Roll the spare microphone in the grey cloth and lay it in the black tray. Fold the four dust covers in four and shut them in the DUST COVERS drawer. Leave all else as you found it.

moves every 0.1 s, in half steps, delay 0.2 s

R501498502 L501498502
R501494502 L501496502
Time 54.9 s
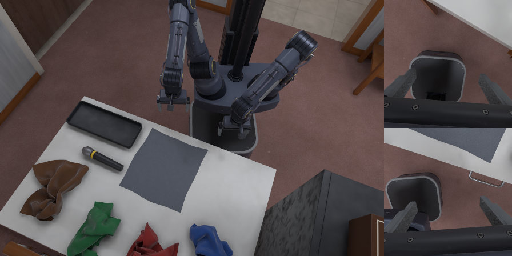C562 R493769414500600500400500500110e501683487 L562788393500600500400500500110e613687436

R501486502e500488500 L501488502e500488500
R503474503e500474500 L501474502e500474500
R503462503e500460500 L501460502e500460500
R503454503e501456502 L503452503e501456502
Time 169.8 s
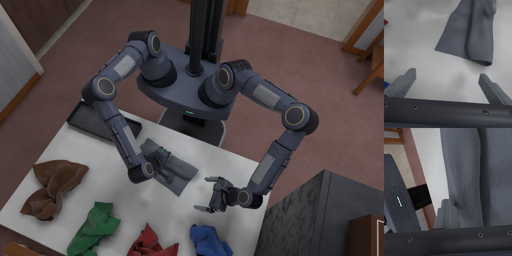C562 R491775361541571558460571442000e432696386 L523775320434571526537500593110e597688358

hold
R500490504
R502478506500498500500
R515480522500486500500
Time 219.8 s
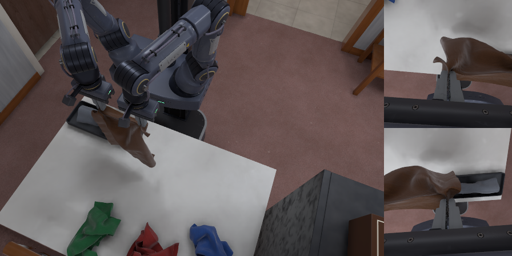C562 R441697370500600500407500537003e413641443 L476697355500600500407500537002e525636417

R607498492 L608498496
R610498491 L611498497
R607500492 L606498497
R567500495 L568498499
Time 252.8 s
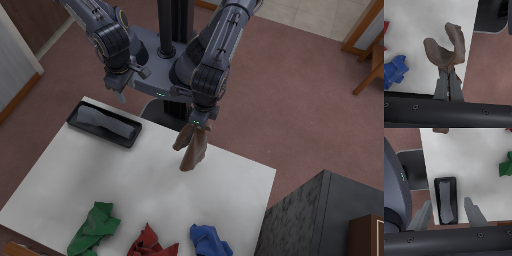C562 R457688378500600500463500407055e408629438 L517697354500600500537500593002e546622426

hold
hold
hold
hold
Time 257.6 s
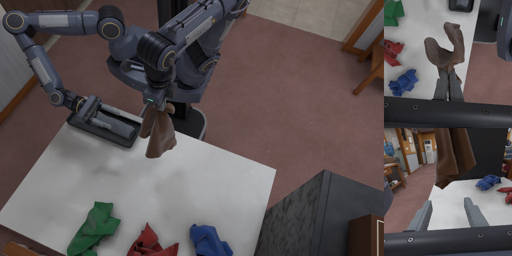C562 R437738381593509463463500407055e345696461 L487677359500600500537500593002e536621420

hold
hold
hold
hold
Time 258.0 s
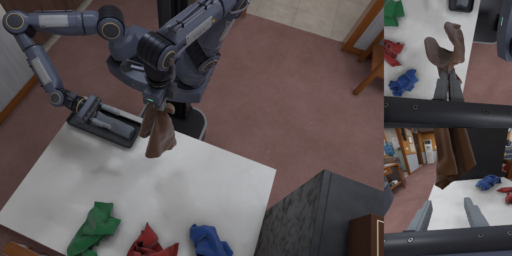C562 R437738381593509463463500407055e345696461 L487677359500600500537500593002e536621420

hold
hold
R508496499496504501500 L502498506500488500500
R516494496494506502497 L504498511500478500500
R519492495493508503500 L508500514500472500500
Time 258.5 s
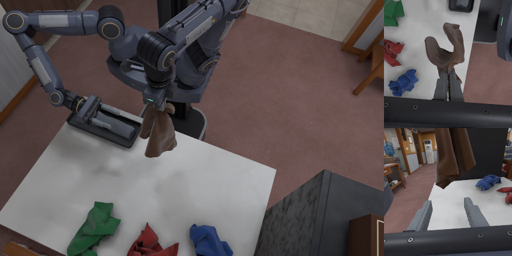C562 R437737381592509462462499407055e345696461 L487677359500600500534500594002e536621420

R521490494493508503500 L508500514500472500500
R521492494491508504500 L508500514500472500500
R519492495491506504500 L506498515500472500500
R519492495493508505500 L506498515500472500500
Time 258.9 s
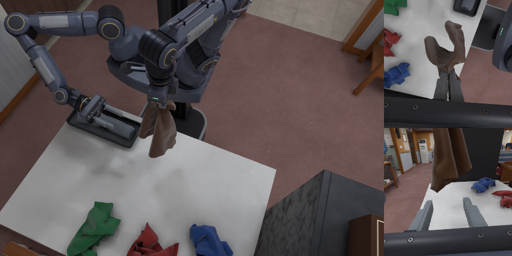C562 R441736379590509457457493410052e345700461 L488677361500600500515500599002e538621422

R521490494493508505500 L508498514500472500500
R522492496493508503500 L508498514500472500500
R519492495493508503497 L508498514500470500500
R519492495493508503500 L506500515500470500500
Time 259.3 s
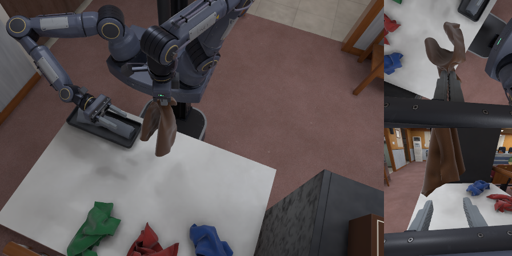C562 R445735378587509452453487413052e345704461 L489677364500600500495500600002e540621423

R519492495493508503500 L506500515500472500500
R522492496491508504500 L506500515500472500500
R519492495491506506500 L507498512500472500500
R519492495493506505500 L507498512500472500500
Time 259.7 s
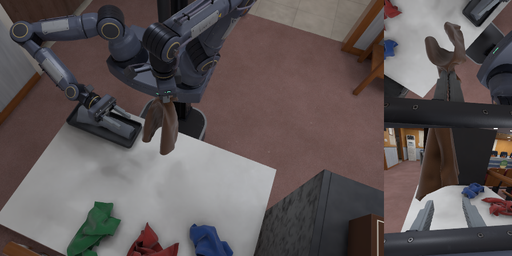C562 R449733376584508446448481416049e345710461 L490677366500600500474500597002e543622425

R519492495493508505500 L506498515500472500500
R522492496493508503500 L506500515500472500500
R520490496493508503497 L506498515500472500500
R519490495491508504500 L506498515500472500500
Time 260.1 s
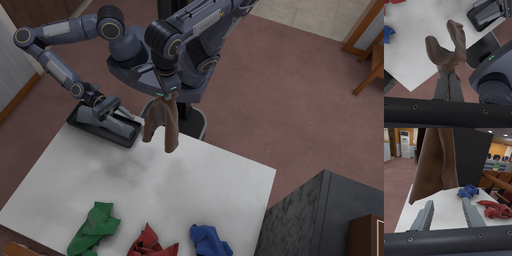C562 R453732375581507442445476420049e347717459 L491677369501600500456500590002e545622426

R519492495493508503496 L506498515500472500500
R519492495493508503500 L508500514500470500500
R519492495493508505500 L508500514498470501500
R520492496493508505500 L506498515498472501500
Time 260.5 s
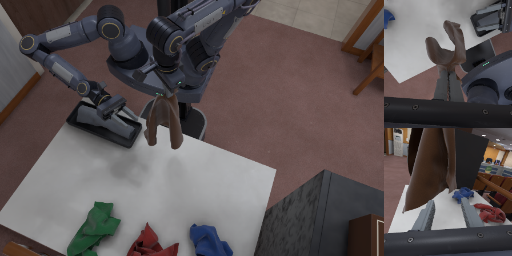C562 R457730373578506437441470425045e349724457 L492677371501600500438500579002e547622427

R520492496493506503500 L505498513500474500500
R512494497494504502500 L506498509500482500500
hold
R501498502
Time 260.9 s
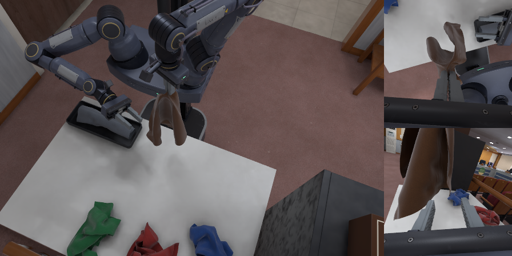C562 R460729372575505434439465429045e351730454 L493677373500600499425501567002e549623428

hold
L501500502
hold
hold
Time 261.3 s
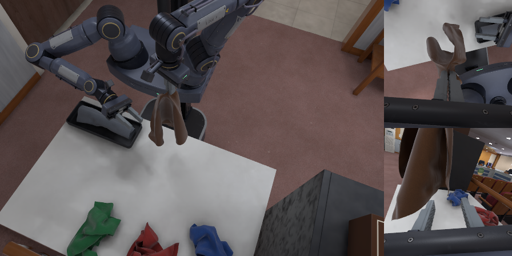C562 R460729372575505434439465429045e351730454 L493677374500600499425501566002e549623428

hold
hold
hold
hold
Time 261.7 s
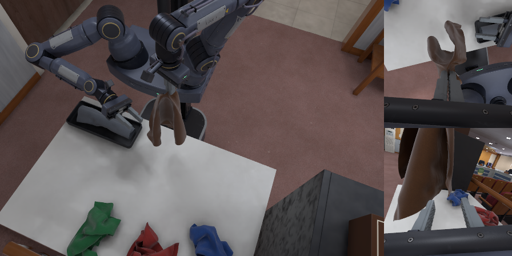C562 R460729372575505434439465429045e351730454 L493677374500600499425501566002e549623428

hold
hold
hold
hold
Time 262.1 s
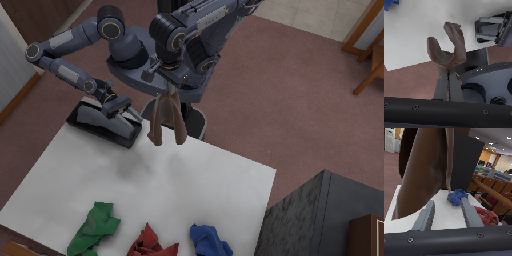C562 R460729372575505434439465429045e351730454 L493677374500600499425501566002e549623428

hold
hold
hold
hold
hold
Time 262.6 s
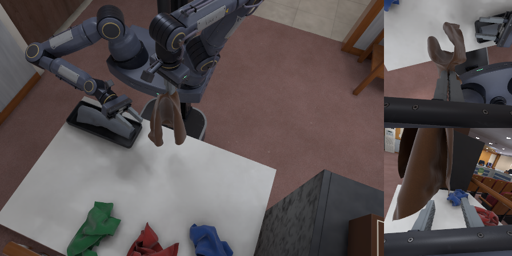C562 R460729372575505434439465429045e351730454 L493677374500600499425501566002e549623428

hold
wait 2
R518502486500500500497
R534504472500500500494
R546504463
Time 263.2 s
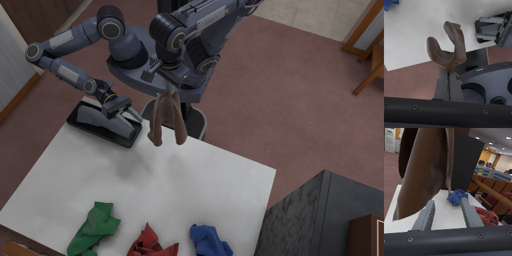C562 R461729371575505434439465429045e352731453 L493677374500600499425501566002e549623428

R544502464500500500492
R536502471
R526502479
R521500483
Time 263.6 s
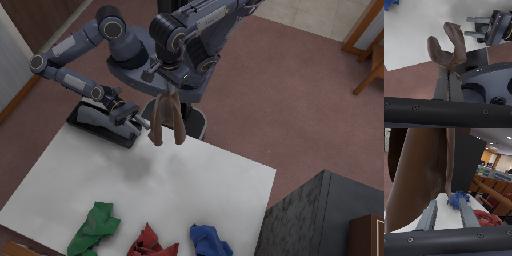C562 R469730364575505434439465429037e358735441 L493677373500600499425501566002e549623428

R521500483500500500496
R521500483
R520500486
R513498490
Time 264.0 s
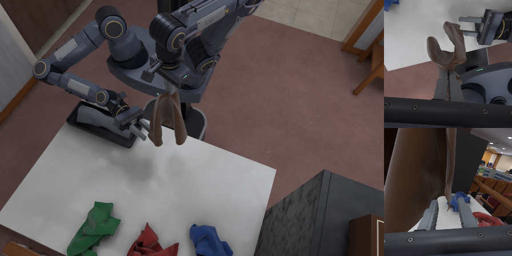C562 R474730360575505434439465429033e362736436 L493677373500600499425501566002e549623428

hold
hold
R499498503498502501467
hold
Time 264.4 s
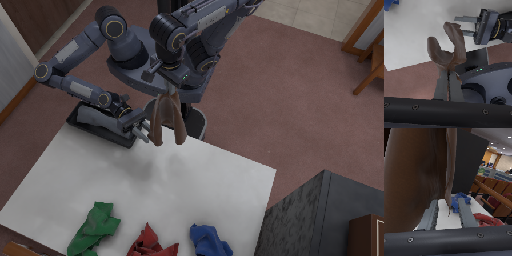C562 R476730358575505434439465429033e363736433 L493677373500600499425501566002e549623428

R501500502500500500500
R501500502
hold
hold
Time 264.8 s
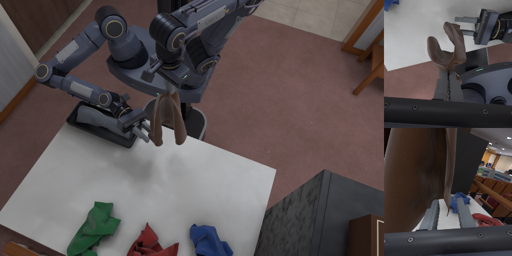C562 R475730358574505433439465429015e363736434 L493677373500600499425501566002e549623428

hold
hold
hold
hold
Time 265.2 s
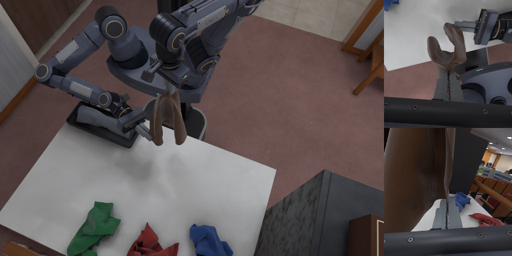C562 R476730358575505433439465429002e363736434 L493677373500600499425501566002e549623428

hold
hold
hold
hold
hold
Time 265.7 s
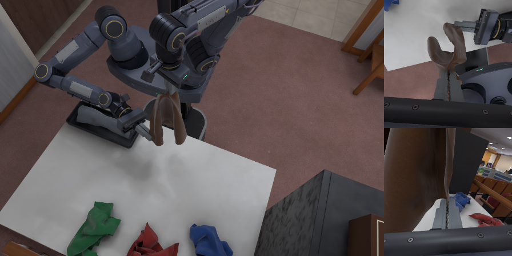C562 R475730358575505433439465429002e363736434 L493677373500600499425501566002e549623428

hold
hold
hold
R499498503503500501500 L501498502500502500500
R494490507513500506500 L508498499500510500500
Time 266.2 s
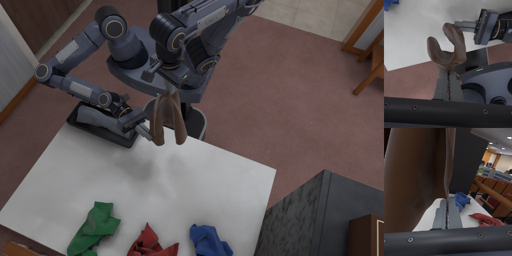C562 R475730358575505433439465429002e363736434 L493677373500600499425501566002e549623428

R488484509523498510500 L515500494500518500500
R485478510530496512500 L520500492500522500500
R485478512533496513500 L520500490500524500500
R486474514533496513500 L520498490500526500500
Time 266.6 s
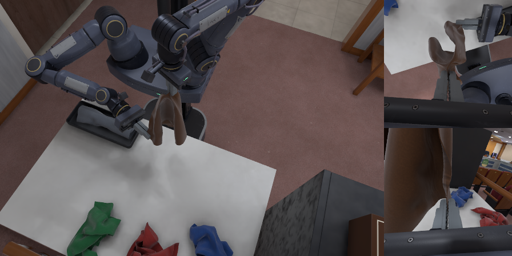C562 R473728359575518436441472424002e359717430 L495677372500600500433501574002e550623429

R486474514533496513500 L520500490500524500500
R488474513533498513500 L518500491500524500500
R491474514531498514500 L516500492500522500500
R492474514530498512500 L516500492500522500500
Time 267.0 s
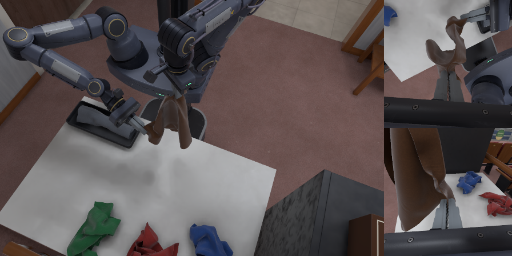C562 R470723362573539444445486418002e362677430 L499677370500600500446500584002e550623429

R489470511528498511500 L518502491500522500500
R490464508528498511500 L518502491498522501500
R491460510530498512500 L515500490498522501500
R492460514533496513500 L515500490500524500500
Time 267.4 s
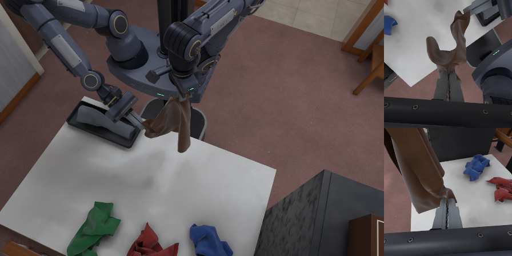C562 R469718364571554455447499415002e388638438 L502678367500600500460500592002e551623429

R493464516534496515500 L515500488500524500500
R494464513530496521500 L515502488500526500500
R495464510522494528500 L515502488499528498500
R496460512515492533500 L515502488499528498500
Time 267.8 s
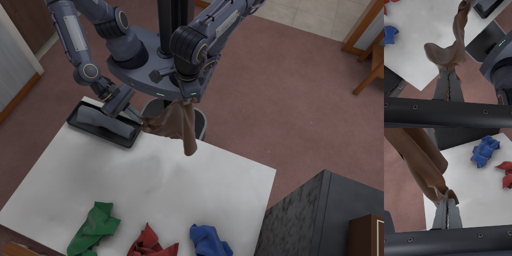C562 R467709366565570470449512415002e405627445 L506678364500600500477500597002e550623429

R494460513512490536500 L513500489498528501500
R494456513510490537500 L513502489500528500500
R495452510510490537500 L515502488500528500500
R496450512511490534500 L514502486500528500500
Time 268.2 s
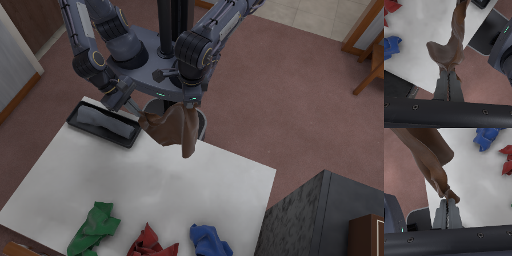C562 R466701368547586481452508413002e414623449 L508679361500600500497500600002e549623429

R494448513512490536500 L514502486498530501500
R495446515512490536500 L512502487500530500500
R495444515510490537500 L512504487499528498500
R497442514510488537500 L511504485499528498500
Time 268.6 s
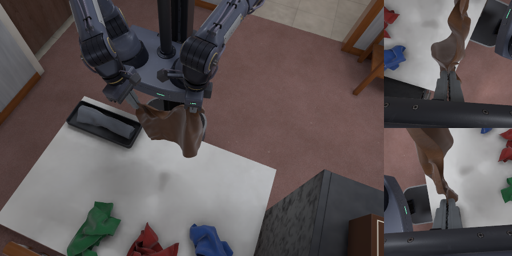C562 R465690370525596491456503410002e422623448 L511680358500600500517500598002e548623428

R495440515512488536500 L511504485500528500500
R496452512509492529500 L508502488500522500500
R498476507
L499498503498504501500
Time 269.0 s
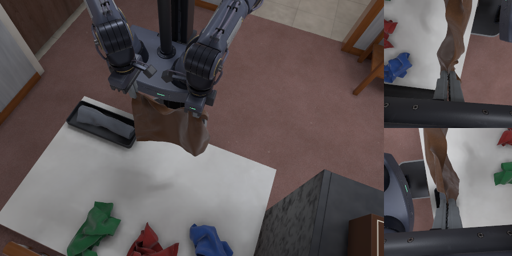C562 R465679372502600499462500407002e430624444 L514681355500600500535500594002e546622426

hold
hold
hold
hold
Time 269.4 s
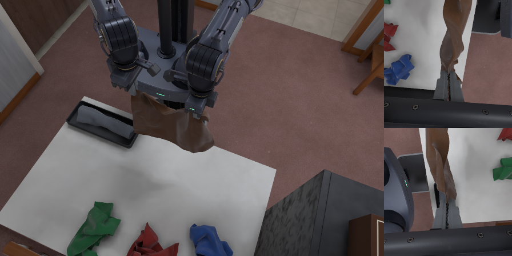C562 R465678373500600499463499407002e431624444 L514681354500600499537501593002e547622426

R497498503 L496498506
hold
hold
hold
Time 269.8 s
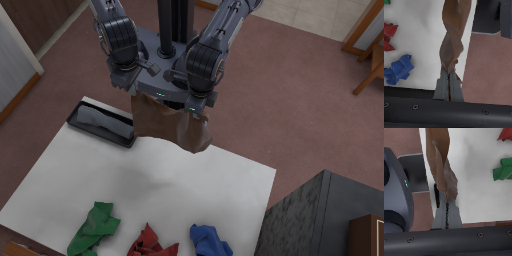C562 R464678372500600499463500407002e431624444 L513681355500600499537501593002e547622426

hold
hold
hold
hold
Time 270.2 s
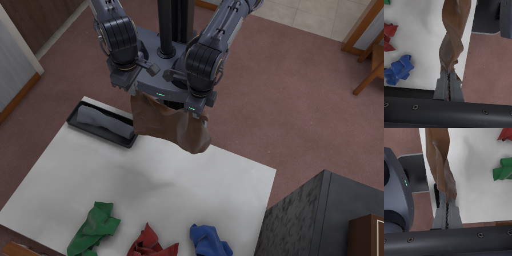C562 R464678372500600499463500407002e431624444 L513681355500600499537501593002e547622426

L499498503
hold
hold
hold
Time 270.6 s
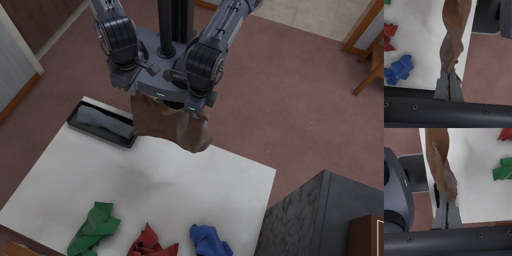C562 R464678372500600499463500407002e431624444 L513681355500600499537501593002e547622426

hold
hold
hold
hold
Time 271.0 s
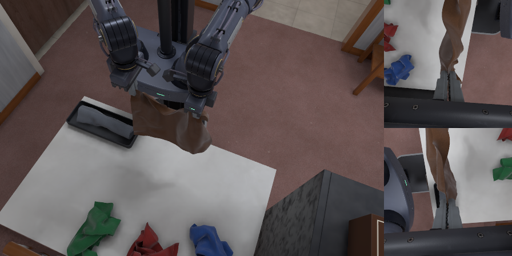C562 R464678372500600499463500407002e431624444 L513681355500600499537501593002e547622426

hold
hold
hold
hold
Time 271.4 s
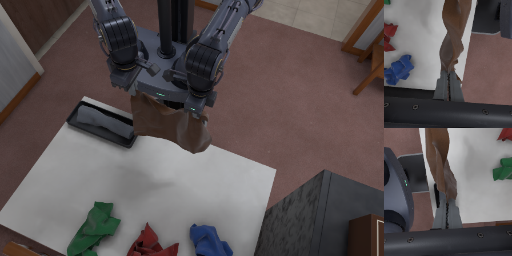C562 R464678372500600499463500407002e431624444 L513681355500600499537501593002e547622426

hold
hold
L499498503500500500517
hold
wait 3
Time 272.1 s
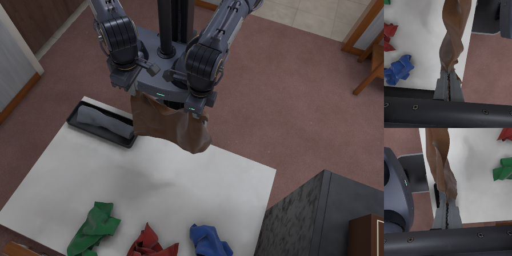C562 R464678372500600499463500407002e431624444 L513681355500600499537501593012e547622426

hold
L499498503500500500519
hold
hold
